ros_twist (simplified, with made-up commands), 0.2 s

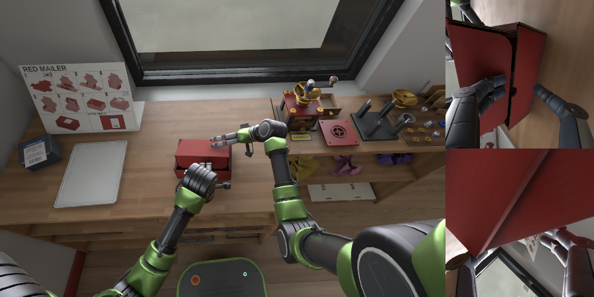R 598 -42 100, 13 92 -37, -59 37 71, 67, tips 0 -43 145, 12 42 146, -12 41 146. L 459 16 83, 72 -7 -69, -69 7 -73, 44, tips 0 32 145, 12 -30 146, -12 -30 147. Base. Camera 102 -8 819, 54 -6 -84, -10 -99 0

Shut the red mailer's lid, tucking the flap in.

right_twist: {linear: {x: -0.012, y: -0.001, z: -0.012}, angular: {x: -0.03, y: -0.37, z: 0.13}}
right_gripper: {position: 0.067}
right_thumb: {thumb_x: 0.000, thumb_y: 0.000, thumb_z: 0.000}
right_index: {index_x: 0.000, index_y: 0.000, index_z: 0.000}
right_middle: {middle_x: 0.000, middle_y: 0.000, middle_z: 0.000}
left_twist: {linear: {x: -0.011, y: -0.001, z: -0.011}, angular: {x: 0.00, y: 0.04, z: 0.00}}
left_gripper: {position: 0.046}
left_thumb: {thumb_x: 0.000, thumb_y: 0.000, thumb_z: 0.000}
left_index: {index_x: 0.000, index_y: 0.000, index_z: 0.000}
left_middle: {middle_x: 0.000, middle_y: 0.000, middle_z: 0.000}
cmd_vel: {linear: {x: 0.000, y: 0.000}, angular: {z: 0.00}}
